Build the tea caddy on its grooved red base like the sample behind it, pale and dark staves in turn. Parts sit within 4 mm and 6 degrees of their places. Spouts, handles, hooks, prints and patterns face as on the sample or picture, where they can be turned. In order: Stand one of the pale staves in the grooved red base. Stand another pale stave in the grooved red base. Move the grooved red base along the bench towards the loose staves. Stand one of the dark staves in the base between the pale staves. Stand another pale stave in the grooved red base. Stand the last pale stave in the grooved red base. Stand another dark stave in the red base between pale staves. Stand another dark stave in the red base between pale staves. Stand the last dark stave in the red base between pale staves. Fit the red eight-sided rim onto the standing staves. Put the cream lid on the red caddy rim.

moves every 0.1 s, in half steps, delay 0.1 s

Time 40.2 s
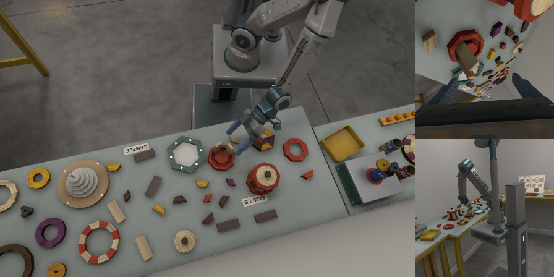C569 R536745340438562452510446417110e594638416

R495492497445556458500e499498502
R493492497443556458500
R491494496443556458500
R491494496443556458500
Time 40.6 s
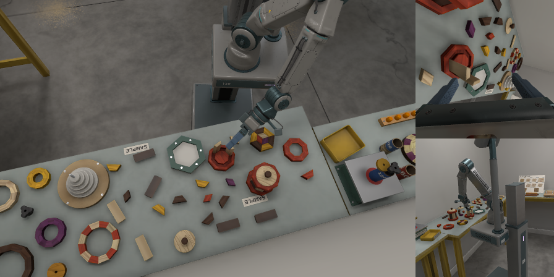C569 R535744339438562452461422451110e594637417

R493494496443556458500
R493496496443554458500
R493496496441554458500
R490498494441554458500
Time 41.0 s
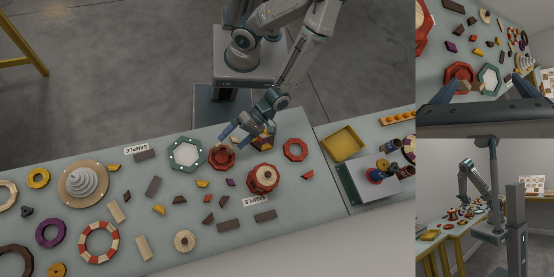C569 R534743338437561451429430506110e593637416

R490498492441554458500e504504493
R490496492441552458500
R490494492443550460500
R490494492453542466500
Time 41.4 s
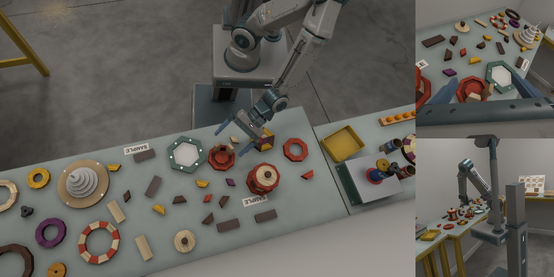C569 R532742337436558450425467558110e593638415

R489492490465532475500
R492490492478518487500
R493488496490508494500
R496492499
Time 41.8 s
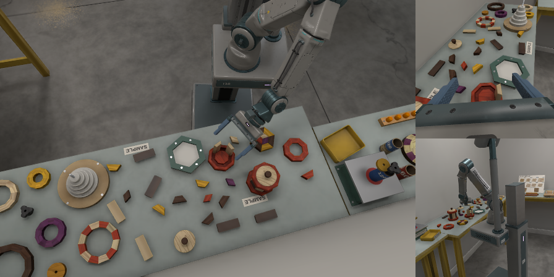C569 R530740335435557450438498579110e591637414

hold
hold
hold
B495500494
B485500485
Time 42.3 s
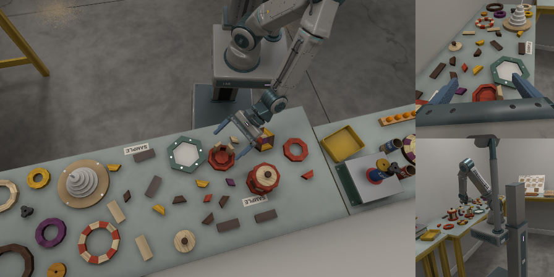C569 R529739335435557450439500579110e590637414

B474501472
R497498505 B464501460
B454502450
B446503443
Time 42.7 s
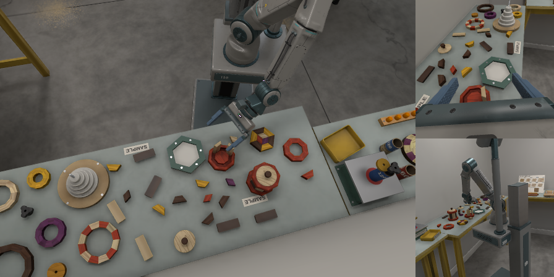C569 R521740346431557455445499584110e587637421

B440504436
R498498501 B435504432
B431504429
B430505427
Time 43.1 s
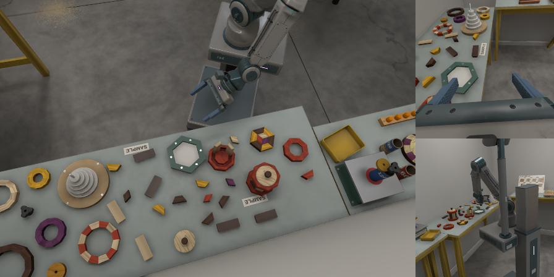C569 R502740379424557468461499592110e581637440

B430505425
R500500500 B432505427
B435504433
B440504438
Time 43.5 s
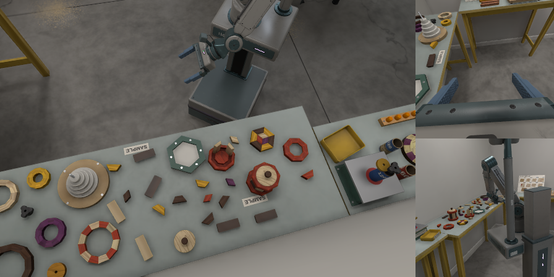C569 R488739421419557485482500598110e578637464

B447503445
B455503453
R500502497 B465502464
B475501475
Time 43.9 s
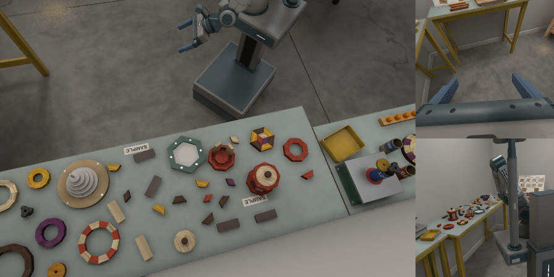C569 R484739456418557499498500600110e580637483

R501502496 B485501487
B495501495
B505501498
B513501497
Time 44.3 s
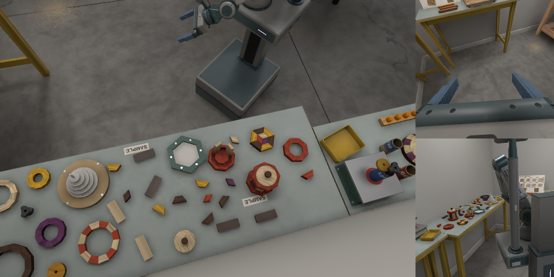C569 R485739466418557503503500600110e582637489

B520501493
B526500490
B532500488
R498500499 B539500487
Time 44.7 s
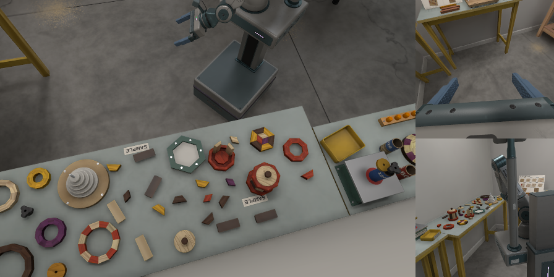C569 R480739461418557503503500600110e577637483

B545500488
B551499487
B555499486
B560499486
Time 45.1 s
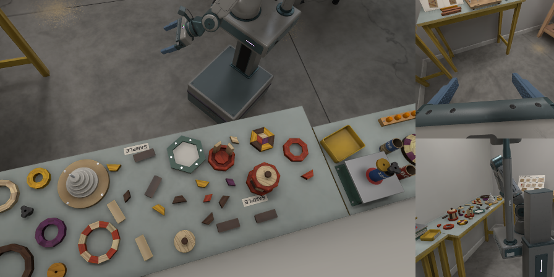C569 R466739449418557505506500600110e564637470

B564499486
B568499485
B571498485
B573498485
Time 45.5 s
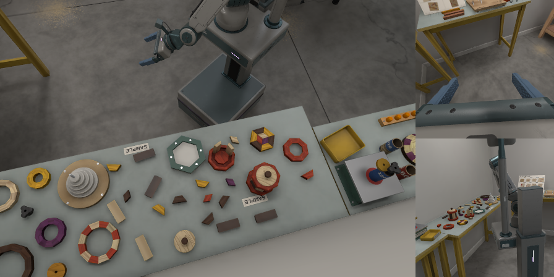C569 R446739433418557508509500600110e544637450

B575498486
B576498488
B576498488
B575499488
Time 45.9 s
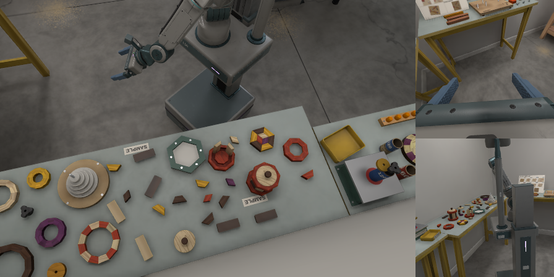C569 R421739415419557511514500599110e520637428

B574499489
B572499489
B570499488
B567499489
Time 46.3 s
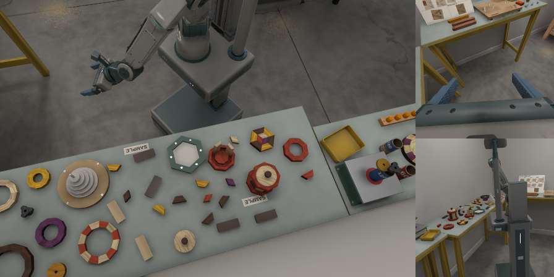C569 R396739398419557514517499599110e495637407

B563499490
B559499490
B554499492
B549499493
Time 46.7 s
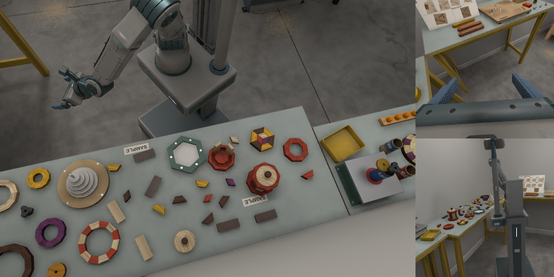C569 R374739383420557517520499598110e473637389

B543499494
B537499495
B530499496
B523500498
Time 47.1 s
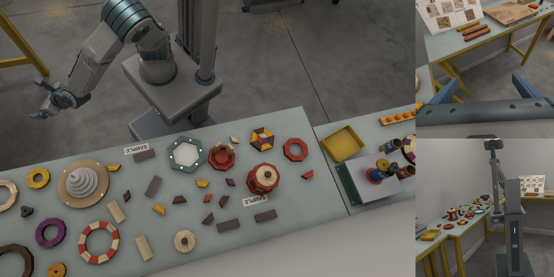C569 R358740374420557519523499597110e458637378

B517500499
B510500499
hold
hold
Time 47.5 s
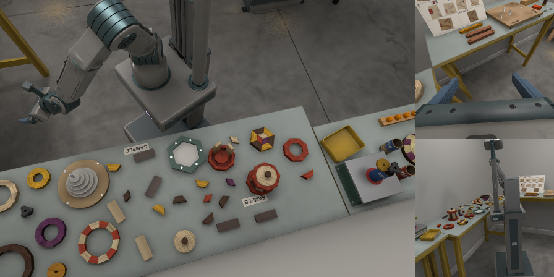C569 R352740370420557519523499597110e451637373

hold
hold
R504490495500500500460 B500500500
R517478488499500497460
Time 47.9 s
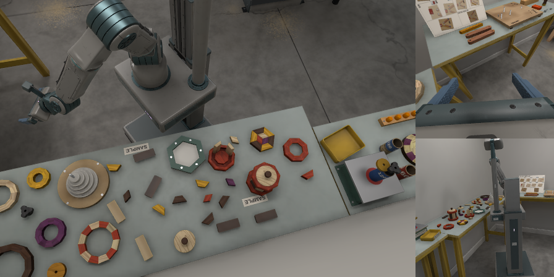C569 R352739370420557519523499597110e451637373

R539472466497498492460
R563476444494494481476
R590492430485486462500
R610504429476478444500
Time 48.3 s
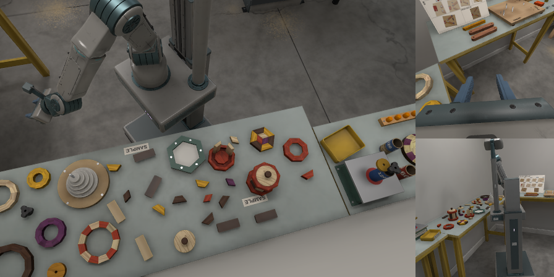C569 R359735363424562517521500598046e454631383

R625514434471472441500
R634520439474468449500
R636526449480468468500
R634530458487468485500
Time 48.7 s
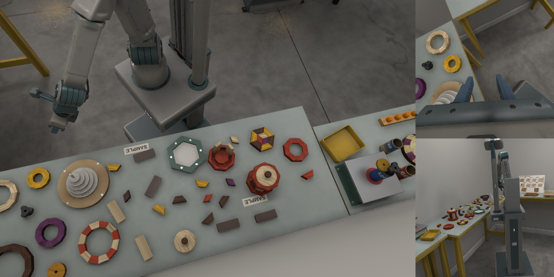C569 R384737349451587492505513599046e451625405

R633532469498466504500
R632534475506466519500
R628536480513468528500
R625536485516472532500
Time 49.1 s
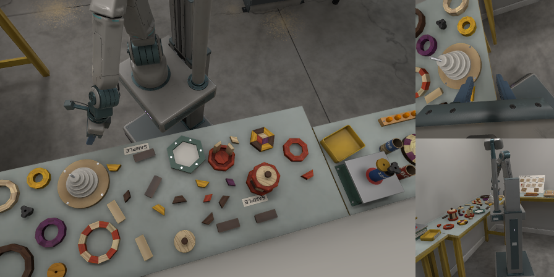C569 R412743342455587478482515597046e454624408

R624540487512478526500
R626544492508488515500e578524436
R622550497
R615554501502498501500
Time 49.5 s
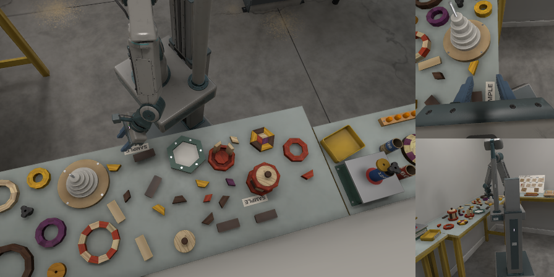C569 R438751339443579478465501594046e467628395

R593556501
R568552502
R538542501
R516530499
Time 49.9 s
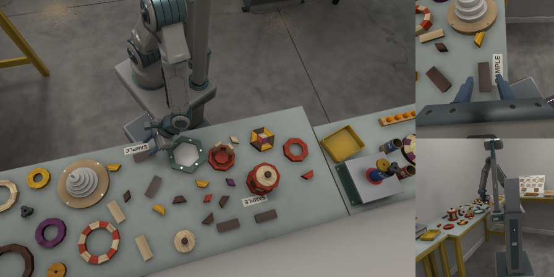C569 R458762339442578478464500593046e482635385

R503516499
hold
hold
hold
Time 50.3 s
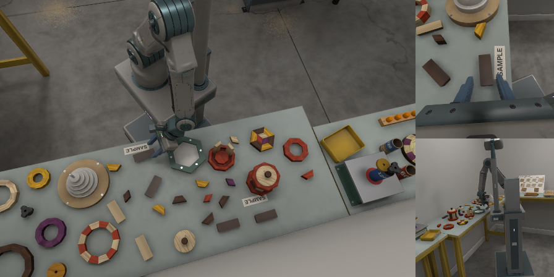C569 R460767339442579478464500593046e486638382

R497506501
R495514502
R495526502
R495534502
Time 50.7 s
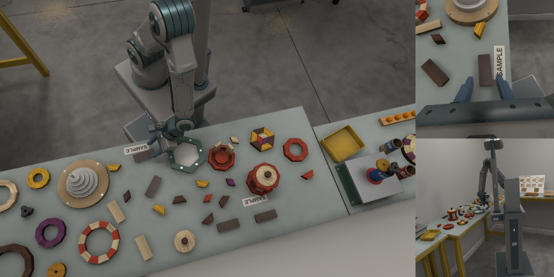C569 R459768339442579478464500593046e487639380

R497530501
R500520500
R500510500
hold
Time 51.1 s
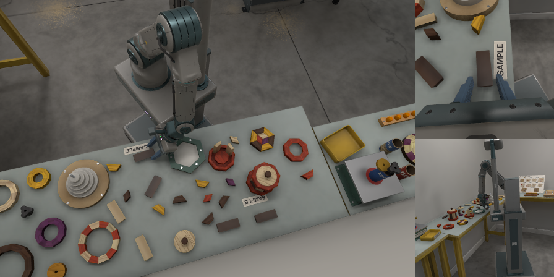C569 R459774339442579478464500593046e490642376

hold
hold
R500500500502500501472
hold
hold
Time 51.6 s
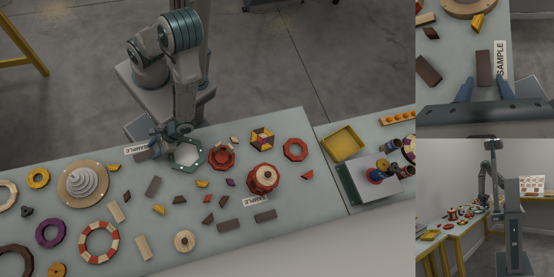C569 R459774339442579478464500593037e491643376

hold
R500492500
R503478499
R511458492503490495500
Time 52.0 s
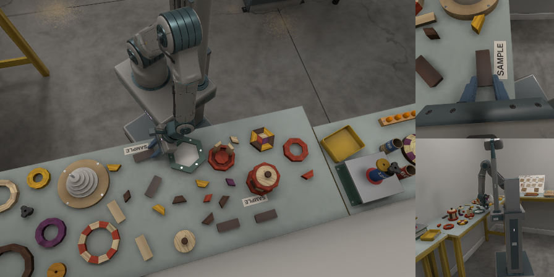C569 R459773339442579478464499593030e490643376

R524438483510476489500
R531434482519460485500
R534446485528448480500
R532462489531444477500
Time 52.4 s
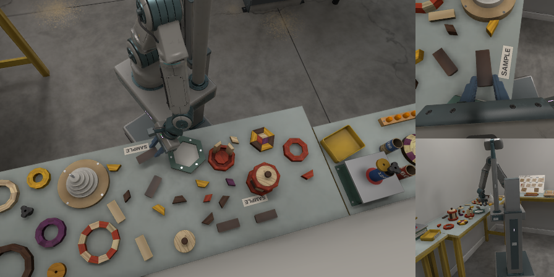C569 R464761336454585476446495584030e478633386

R526470493532446476500
R522476495529448476500
R519480498529452476500
R516486499528458480500
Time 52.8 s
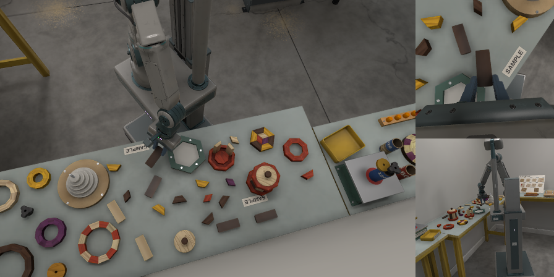C569 R469755335478596483418491556030e465628393

R512490497523466485500
R510494498518474486500e473504487
R509494500517476488500e459506480
R508494502517476488500e446508474
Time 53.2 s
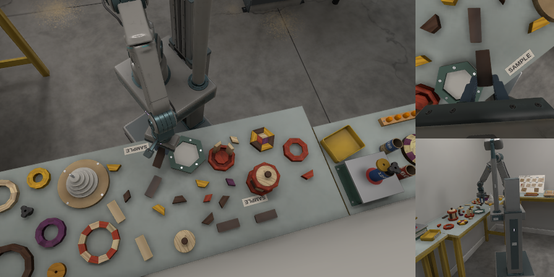C569 R472753335492600495406494535030e458628392

R512494499520472487500e433516465
R514492498524466483500e424524456
R515490496528460480500e419534447
R521490497536450477500e400556422
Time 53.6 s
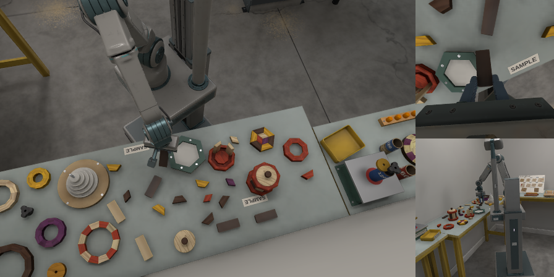C569 R475752334502600510401501512030e445631386

R528492498542438474500e382590396
R531494495543432472500e384622381
R533494496542430474500e414640380
R536496500538426476500e464636387
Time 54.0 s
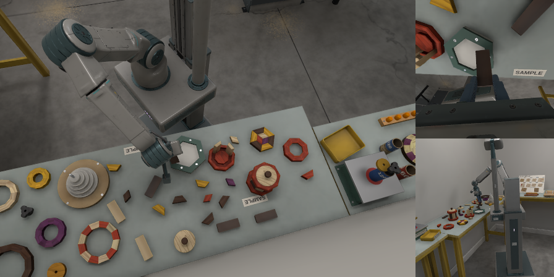C569 R481750334509591540407522471030e423648366

R538500501537424478500
R543502503531420482500
R547502505526418484500
R547500508520416487500
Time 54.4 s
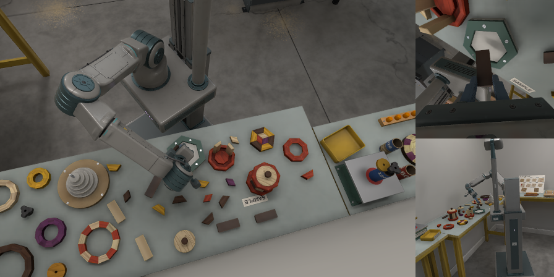C569 R489749333492578562439546435030e423672345

R548500510514416489500e596530458
R551500514506414492500
R552500516499414493500
R551498518492414494500e597470507
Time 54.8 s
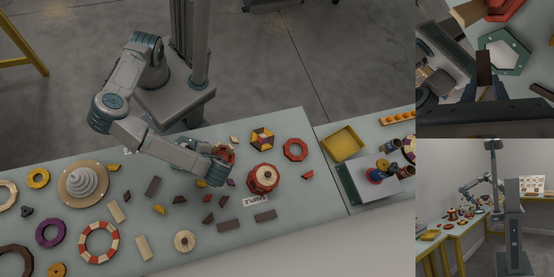C569 R499750336460574554490555417030e442679336

R552496521485416495500e599436530
R551494527478416496500e587430540
R549494528473418496500e567448535
R546496529466420497500e554456535
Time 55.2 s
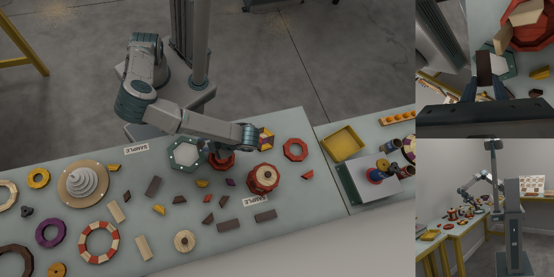C569 R510749340441580513543545422030e462670340

R546496534460424496500e550456538
R544496537454426493500e548454543
R542496538453428492500e551458545
R543500539449434491500e560468545
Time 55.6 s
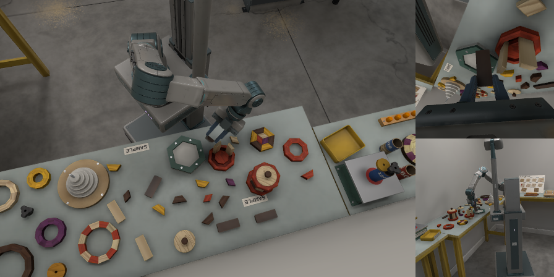C569 R519748347452577458582523447030e473661348

R549502537450440489500e571482541
R550506525457450488500e572500531
R547510508465462490500e563514517
R531514491478478494500e537516502
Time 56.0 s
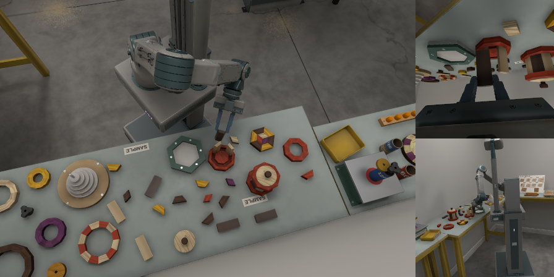C569 R529749353482558421598503480030e487657356

R513512482490490497500
R501506485
hold
hold
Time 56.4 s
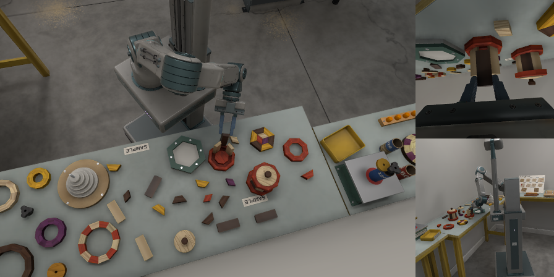C569 R532751351489553416599500487030e492660356

hold
R499502493
R499506488503500499500
R497512483504498497500
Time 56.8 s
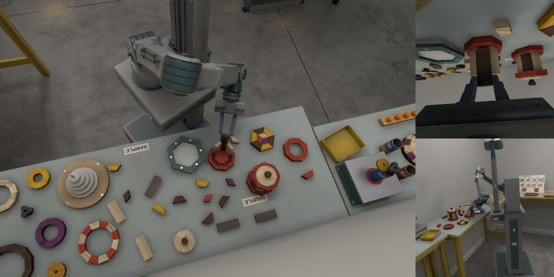C569 R532751350489553416599500487030e491660356

R498516481505498498500
R498520486507500499500
R500524491507500499500
R498526495507500499500
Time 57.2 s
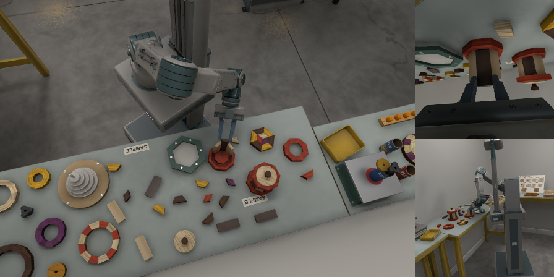C569 R532755346490557418599499488030e489661354

R499526497
R499522497
R500520500
R499522497
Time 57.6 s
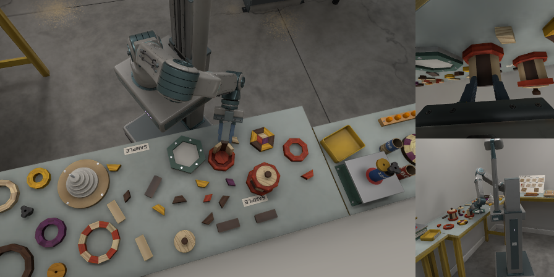C569 R532758346490557418599499488030e490663352

hold
R499518497
R499514497
R499508497e486504489
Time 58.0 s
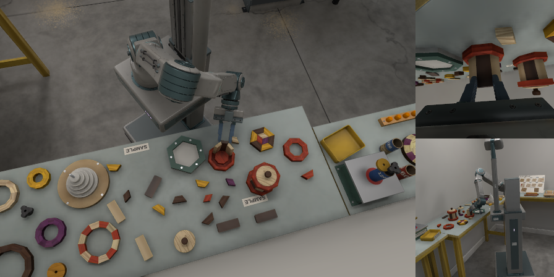C569 R532758346490556418599499488030e491664352

R498502499
R500500500
hold
hold
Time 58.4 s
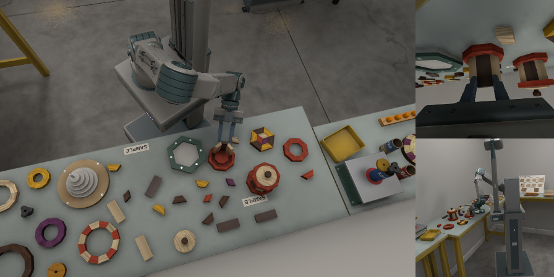C569 R532758346491558419599499488030e489664351

E501500
E513501
E536502
E568503
E601505
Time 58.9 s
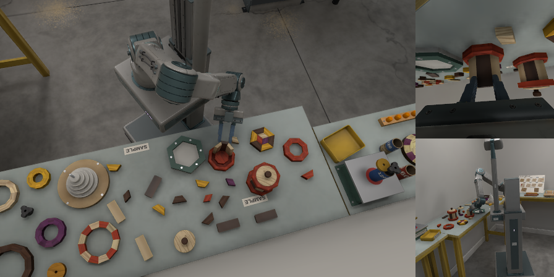C569 R532758346491558419599499488030e489664351

E629506
E649507
E659507
E659507
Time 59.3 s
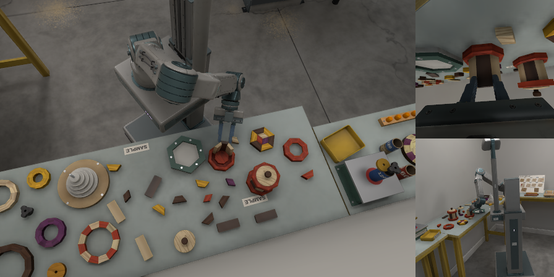C569 R532758346491558419599499488030e489664351

E648507
E627506
E598505
E563503
